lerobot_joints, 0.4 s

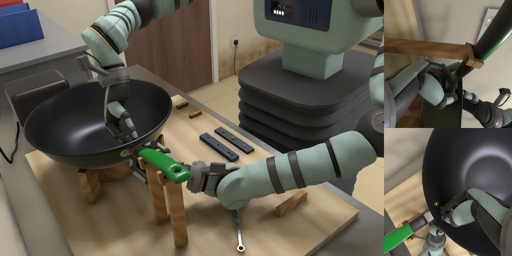R joints 72 36 -56 75 107 -82 154, 580 -17 1017, 2 89 -46, 24 -45 -86, 0, tips 10 37 103, 18 44 104, 3 48 104. L joints 49 28 -67 66 -117 -42 -23, 578 -5 1002, 12 -74 67, -86 26 45, 0, tips 15 -29 91, 21 -45 92, 6 -36 56. Torso joints 300. Base. Camera 831 485 1397, -52 -65 -56, -75 66 -7
{"right_j1.pos": 72.2, "right_j2.pos": 35.7, "right_j3.pos": -56.2, "right_j4.pos": 75.4, "right_j5.pos": 106.6, "right_j6.pos": -82.4, "right_j7.pos": 153.8, "right_grip.pos": 0, "right_thumb_x.pos": 9.7, "right_thumb_y.pos": 37.2, "right_thumb_z.pos": 102.6, "right_index_x.pos": 18.0, "right_index_y.pos": 44.2, "right_index_z.pos": 104.3, "right_middle_x.pos": 2.8, "right_middle_y.pos": 48.3, "right_middle_z.pos": 104.4, "left_j1.pos": 49.4, "left_j2.pos": 27.6, "left_j3.pos": -66.6, "left_j4.pos": 65.9, "left_j5.pos": -117.1, "left_j6.pos": -41.7, "left_j7.pos": -22.9, "left_grip.pos": 0, "left_thumb_x.pos": 15.3, "left_thumb_y.pos": -29.1, "left_thumb_z.pos": 90.7, "left_index_x.pos": 20.7, "left_index_y.pos": -44.6, "left_index_z.pos": 92.1, "left_middle_x.pos": 5.6, "left_middle_y.pos": -36.3, "left_middle_z.pos": 55.7, "t1.pos": 300.4, "forward.pos": 0.0, "left.pos": 0.0, "turn_left.pos": 0.0}

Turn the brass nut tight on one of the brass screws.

{"right_j1.pos": 72.2, "right_j2.pos": 35.3, "right_j3.pos": -56.3, "right_j4.pos": 75.1, "right_j5.pos": 106.3, "right_j6.pos": -82.2, "right_j7.pos": 153.8, "right_grip.pos": 0, "right_thumb_x.pos": 11.1, "right_thumb_y.pos": 37.6, "right_thumb_z.pos": 102.0, "right_index_x.pos": 17.7, "right_index_y.pos": 44.0, "right_index_z.pos": 103.9, "right_middle_x.pos": 2.8, "right_middle_y.pos": 48.3, "right_middle_z.pos": 104.4, "left_j1.pos": 49.2, "left_j2.pos": 28.0, "left_j3.pos": -66.0, "left_j4.pos": 66.7, "left_j5.pos": -117.6, "left_j6.pos": -40.8, "left_j7.pos": -22.6, "left_grip.pos": 2, "left_thumb_x.pos": 15.6, "left_thumb_y.pos": -27.0, "left_thumb_z.pos": 90.6, "left_index_x.pos": 18.1, "left_index_y.pos": -47.4, "left_index_z.pos": 91.9, "left_middle_x.pos": 5.6, "left_middle_y.pos": -36.3, "left_middle_z.pos": 57.0, "t1.pos": 300.7, "forward.pos": 0.0, "left.pos": 0.0, "turn_left.pos": 0.0}
